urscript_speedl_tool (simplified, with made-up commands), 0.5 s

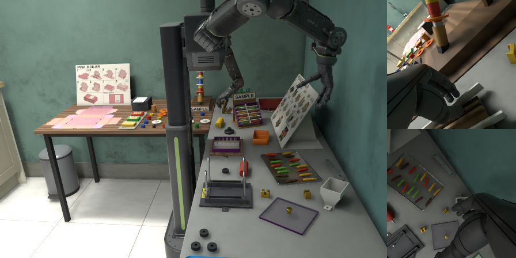R 380 339 1095, -71 71 -4, 71 71 4, 81, tips 13 -10 103, 18 89 104, 3 90 105, -11 90 102, -24 88 86. L 154 688 2070, -6 100 1, 98 6 -16, 12, tips 13 -27 104, 20 -52 105, 5 -52 105, -8 -34 56, -18 -33 50. Base. Camera 716, -2 37 93, 100 6 0

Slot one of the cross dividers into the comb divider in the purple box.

right: speedl(in_tool([0.000, 0.000, 0.000, 0.00, 0.00, 0.00]), a=5)
right: rq_move(0)
right: set_thumb([0.000, 0.000, 0.000])
right: set_index([0.000, 0.000, 0.000])
right: set_middle([0.000, 0.000, 0.000])
right: set_ring([0.000, 0.000, 0.000])
right: set_little([0.000, 0.000, 0.000])
left: speedl(in_tool([0.000, 0.000, 0.000, 0.00, 0.00, 0.00]), a=5)
left: rq_move(254)
left: set_thumb([0.000, -0.016, 0.000])
left: set_index([0.000, 0.017, 0.000])
left: set_middle([0.000, 0.017, 0.000])
left: set_ring([0.000, 0.000, 0.000])
left: set_little([0.000, 0.000, 0.000])
set_base([0.000, 0.000, 0.000])
